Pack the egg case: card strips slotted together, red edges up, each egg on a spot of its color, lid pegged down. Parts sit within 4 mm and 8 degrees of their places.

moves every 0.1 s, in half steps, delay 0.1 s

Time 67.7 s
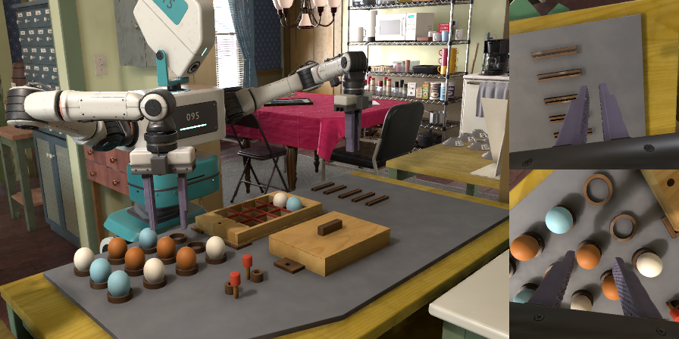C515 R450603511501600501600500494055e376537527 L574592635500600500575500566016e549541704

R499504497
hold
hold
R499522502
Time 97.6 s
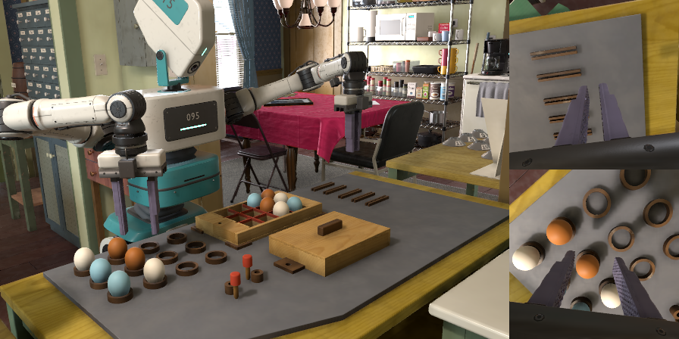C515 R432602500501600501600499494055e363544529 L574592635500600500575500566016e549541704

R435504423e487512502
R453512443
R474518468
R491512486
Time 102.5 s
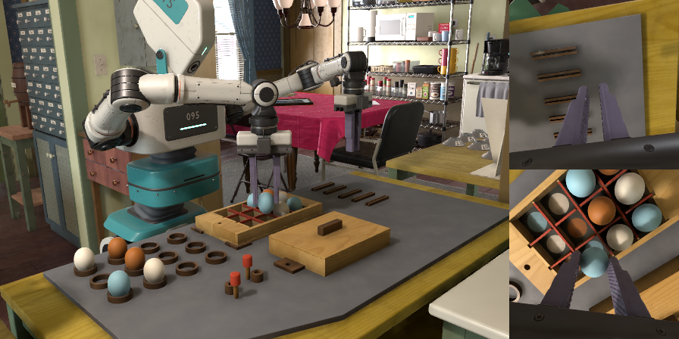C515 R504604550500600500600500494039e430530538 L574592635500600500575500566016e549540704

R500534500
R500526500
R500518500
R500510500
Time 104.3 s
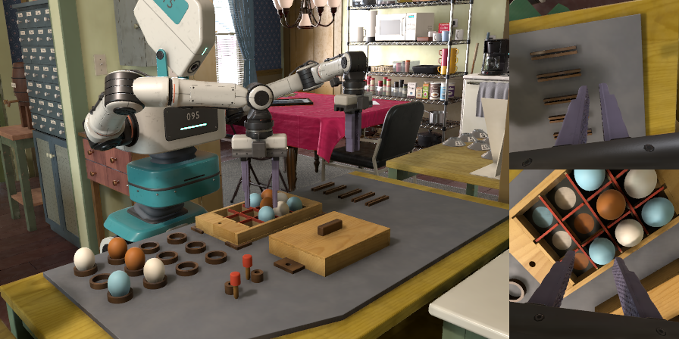C515 R500603547500600500600500494055e426530535 L574592635500600500575500566016e549540704

R417498438e414502470
R416500437
R417500438
R417500438
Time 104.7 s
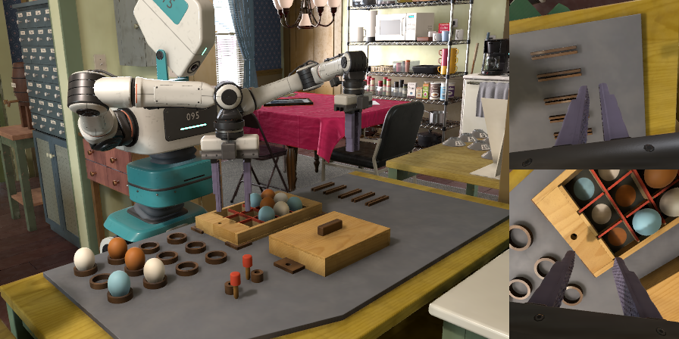C515 R482602533500600500600500494055e407530529 L574592635500600500575500566016e549541704

R417500438
R416500440e423516496
R416500440e425514501
R417500438
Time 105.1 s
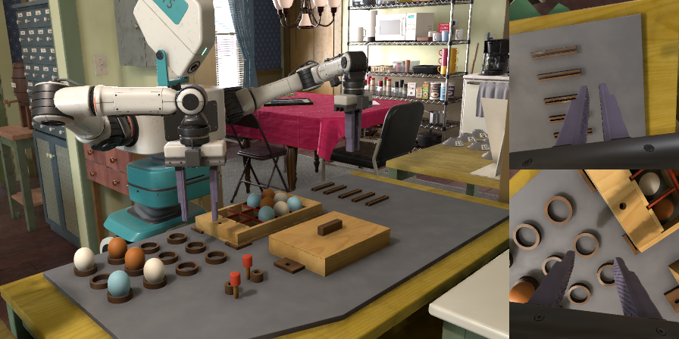C515 R464602520500600500600500494055e389534526 L574592635500600500575500566016e549541704

R417500438
R417502438
R421502440
R427506446
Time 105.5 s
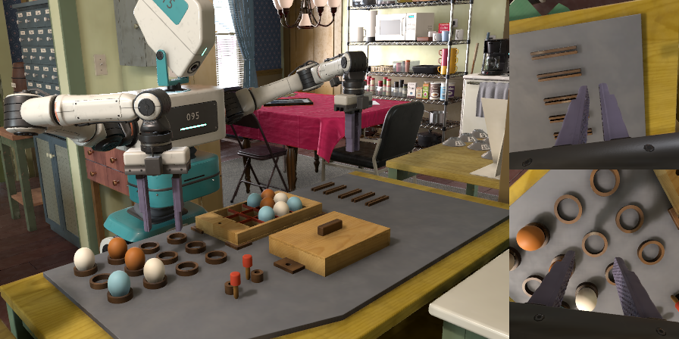C515 R446602506500600500600500495055e374540526 L574592635500600500575500566016e549541704

R448512461
R471516478
R489512492
hold
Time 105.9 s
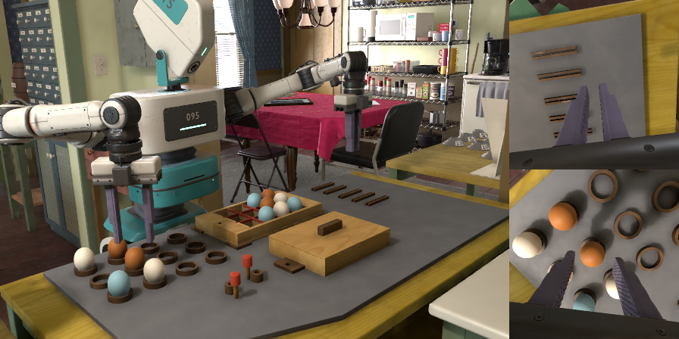C515 R434604497500600500600500494055e366545528 L574592635500600500575500566016e549541704

hold
hold
R502520501e500500500
R502540501e498506499
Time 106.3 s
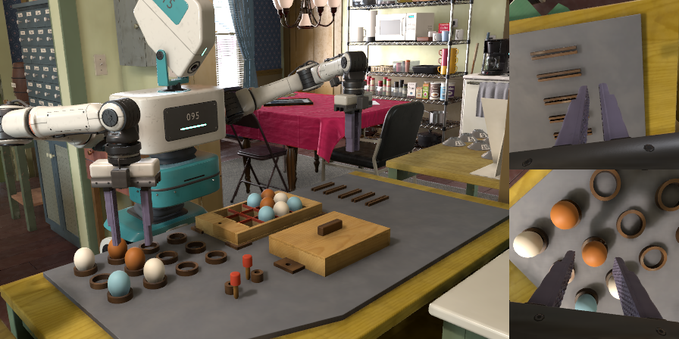C515 R434605497500600500600500494055e366546528 L574592635500600500575500566016e549541704

R502540501e496508500
R500532500500500500481e498506499
R500518500
R500506500
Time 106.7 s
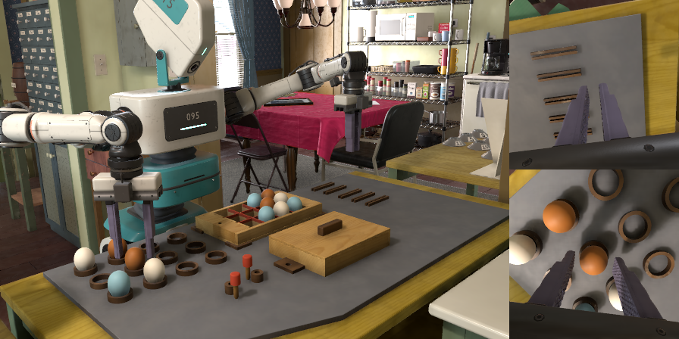C515 R434612497500600500600500495055e366547527 L574592635500600500575500566016e549541704

R500502500
hold
hold
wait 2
R500486500
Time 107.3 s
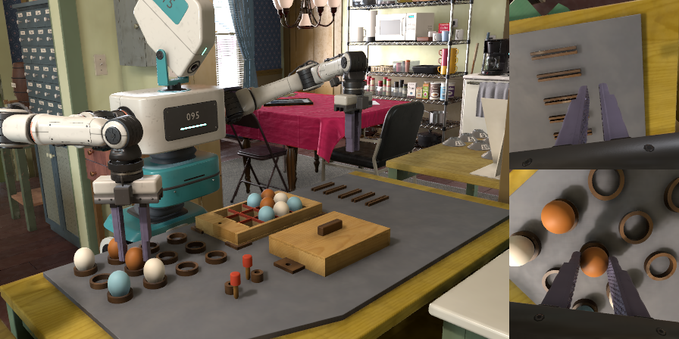C515 R434613497500600500600500495038e365547527 L574592635500600500575500566016e549541704

R500468500
R502440501
R507422508
R530430529
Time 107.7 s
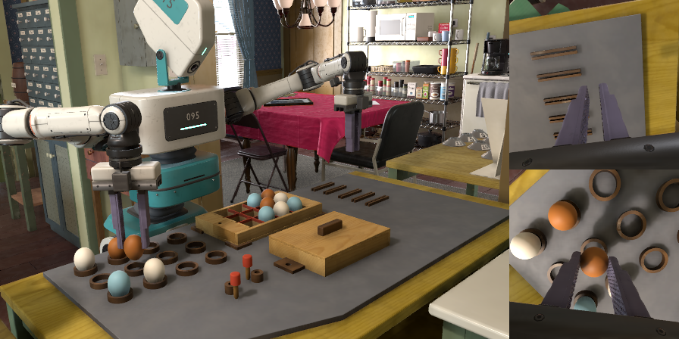C515 R434604497500600500600500494038e366545528 L574592635500600500575500566016e549541704

R553454550e532466499
R566478564e539466498
R571494571e545470497
R573500572e550476495
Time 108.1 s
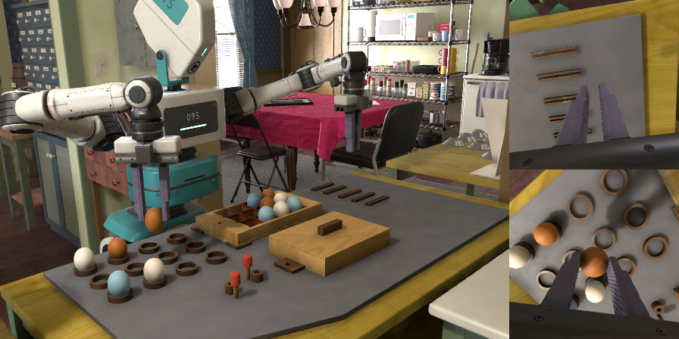C515 R446595509500600499600500495038e372538527 L574592635500600500575500566016e549541704

R571502571e556474498
R571502571e558474501
R573500572e563474504
R574500571e567476506
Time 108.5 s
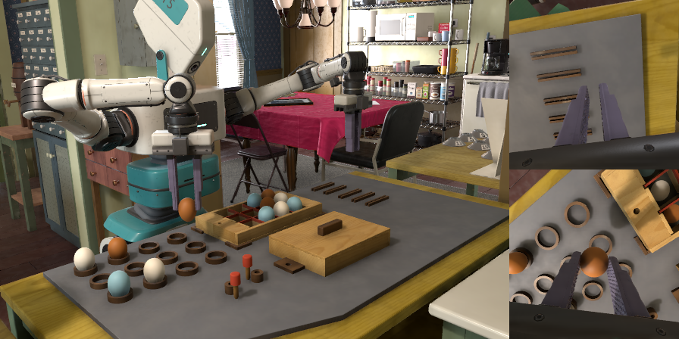C515 R462595525499600499600501495038e385532527 L574592635500600500575500566016e549541704

R572500570e570476510
R571500571
R571498571
R572500570
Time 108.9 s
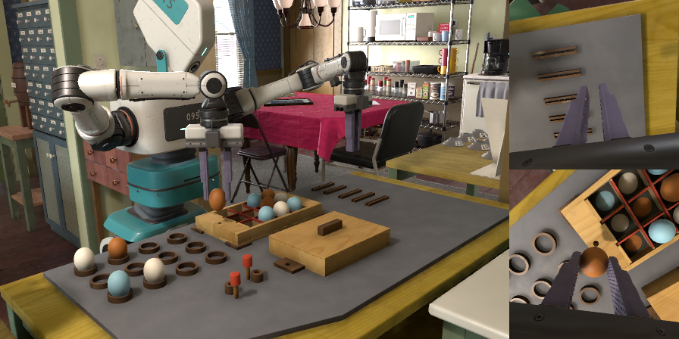C515 R477595541499600499600501494038e401527529 L574592635500600500575500566016e549541704

R572502570
R568510568e571490528
R560520559e565494527
R538526536
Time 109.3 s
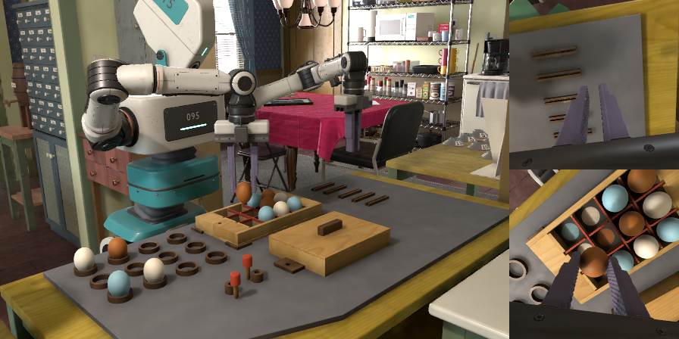C515 R494598558499600500600501494038e423524537 L574592635500600500575500566016e549540704

R515528515
R503520504
hold
hold
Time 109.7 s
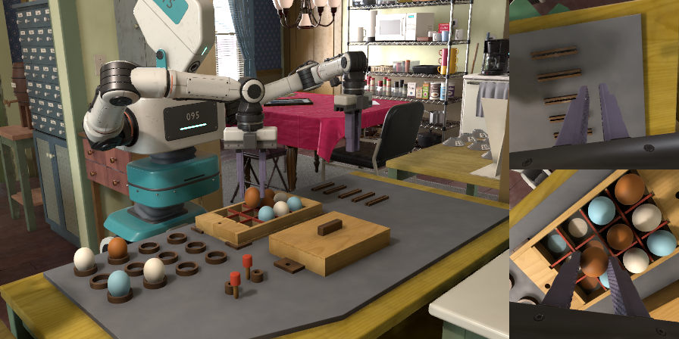C515 R496602560499600500600501495038e425526537 L574592635500600500575500566016e549540704

hold
R499514497501500498500
R502528496
R502534496
R500532500
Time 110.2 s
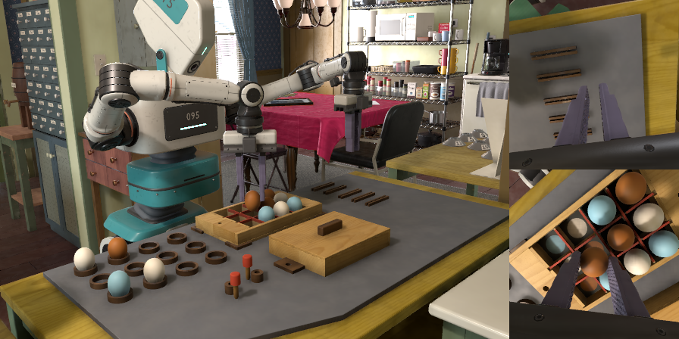C515 R496605559500600500600500494038e425527536 L574592635500600500575500566016e549540704

R499526502
R500520500
R501512498
R500504500500500500517
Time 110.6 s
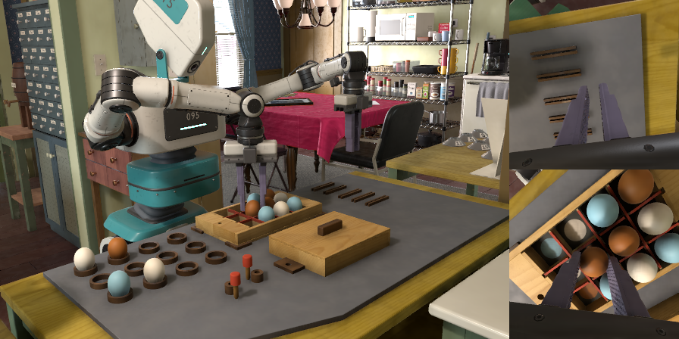C515 R496611559500600500600500494038e426530535 L574592635500600500575500566016e549540704

hold
R500500500
hold
hold
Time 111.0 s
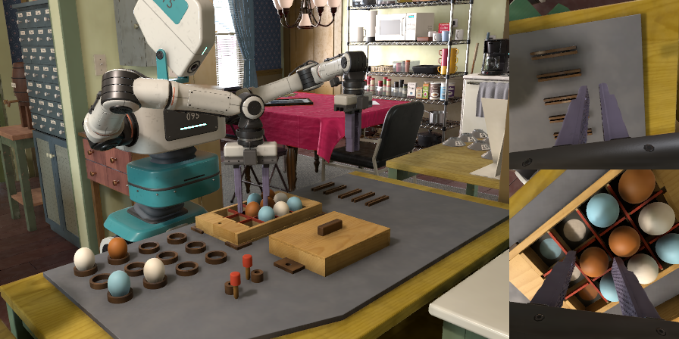C515 R496611559500600500600500494055e426530535 L574592635500600500575500566016e549540704

hold
R500484500
R497468496
R485456476
R470454455e457484491
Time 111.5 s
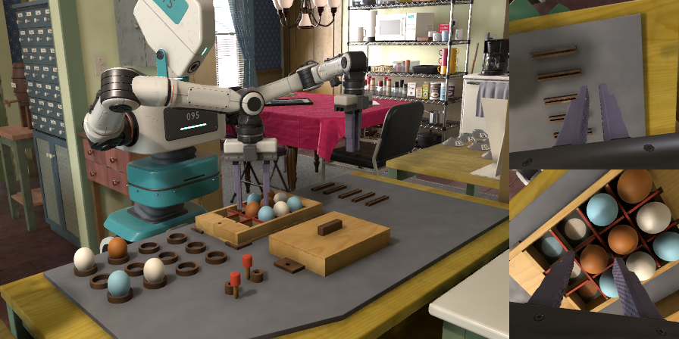C515 R496608559500600500600500494055e425529535 L574592635500600500575500566016e549540704

R456470434e441492483
R445490419e434506474
R441500410e433514473
R441502410e434516479
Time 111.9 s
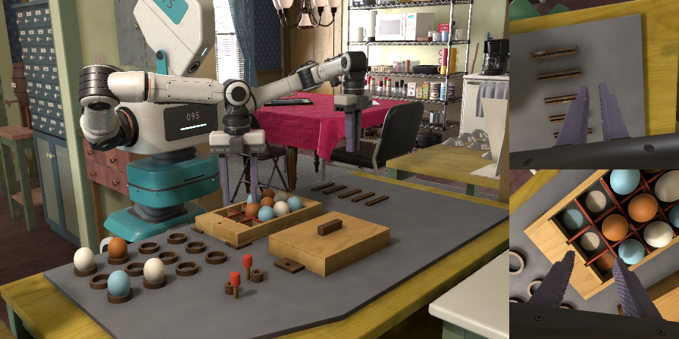C515 R485601543500600500600500495055e409528530 L574592635500600500575500566016e549540704

R443500411
R443500411
R443500411
R441500410
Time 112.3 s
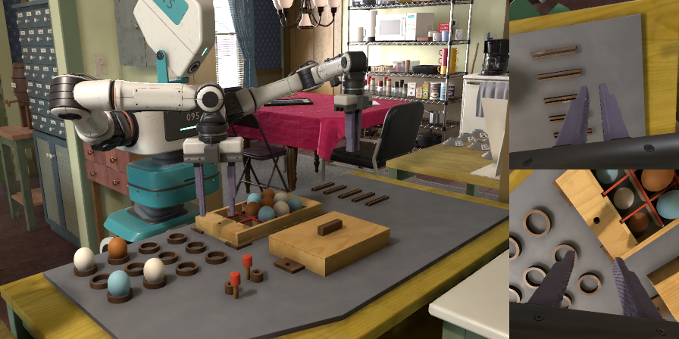C515 R474601525501600501600499495055e399532527 L574592635500600500575500566016e549541704

R442500413e457514495
R442502413e465510497
R443500411
R443500411
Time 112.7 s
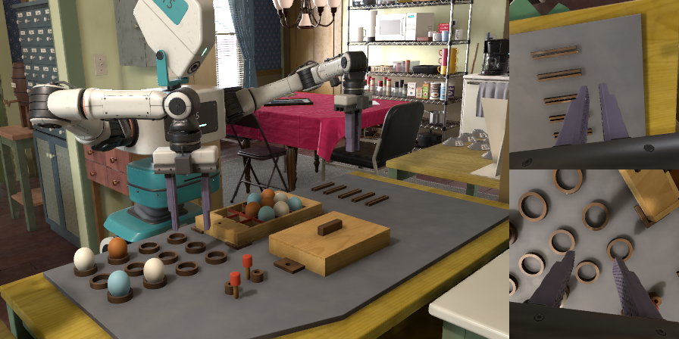C515 R462602506500600501600500495055e389536525 L574592635500600500575500566016e549541704

R444502414
R449506421
R463512442
R480516469
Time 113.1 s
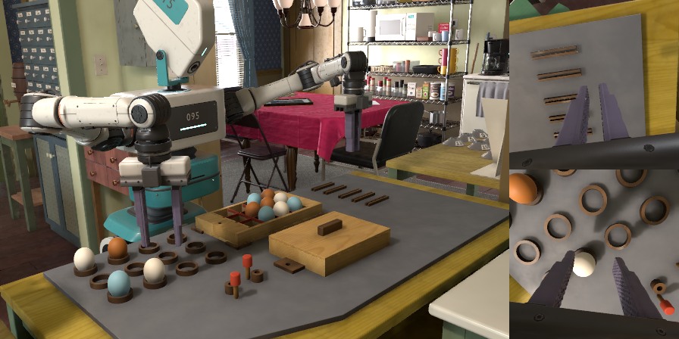C515 R449602487501600501600500495055e385540524 L574592635500600500575500566016e549541704

R493512487
hold
hold
hold
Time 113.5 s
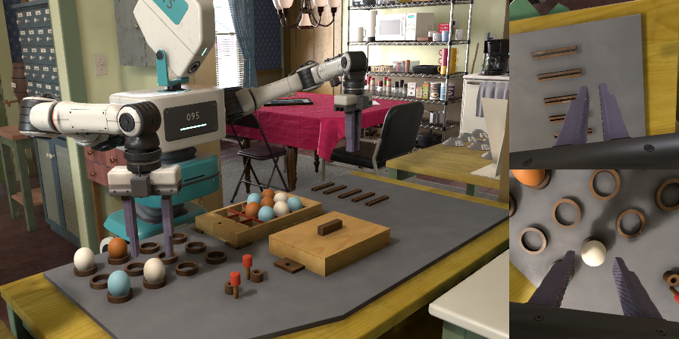C515 R447605482500600500600500495055e384541524 L574592635500600500575500566016e549541704

R499520502
R499540502499500502500
R499542502e498506499
R502530501500500500481
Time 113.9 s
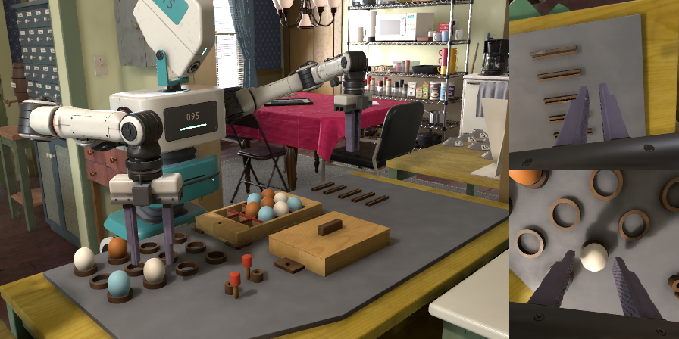C515 R447610483499600500600501495055e384543524 L574592635500600500575500566016e549541704

R502516501
hold
R498502499
hold
